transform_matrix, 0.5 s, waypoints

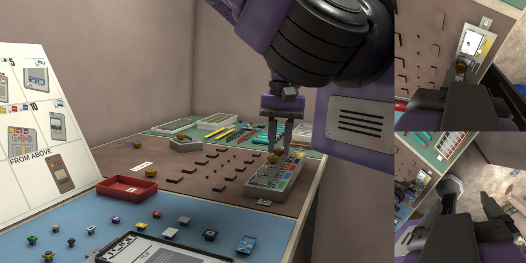R 338 -258 308, 0 0 -100, 0 -100 0, 94. L 342 20 51, 0 0 -100, -74 -67 0, 23. Base. Camera -241 587 252, 84 -50 -21, -50 -86 3
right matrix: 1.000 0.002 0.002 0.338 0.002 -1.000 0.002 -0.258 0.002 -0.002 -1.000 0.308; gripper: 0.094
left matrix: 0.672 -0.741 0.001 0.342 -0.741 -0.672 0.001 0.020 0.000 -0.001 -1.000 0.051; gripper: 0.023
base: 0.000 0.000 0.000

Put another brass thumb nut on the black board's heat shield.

right matrix: 1.000 0.001 0.002 0.338 0.001 -1.000 0.001 -0.257 0.002 -0.001 -1.000 0.308
left matrix: -0.596 -0.803 0.001 0.343 -0.803 0.596 0.000 0.020 -0.001 -0.001 -1.000 0.050; gripper: 0.012
